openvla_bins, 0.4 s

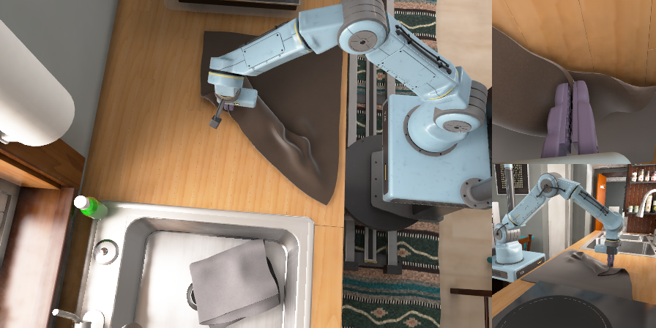R -50 -166 1201, -2 29 96, -99 -14 2, 3. Base. Camera 2057, 0 -27 -96

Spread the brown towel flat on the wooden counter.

107 160 89 136 55 113 1 128 128 128
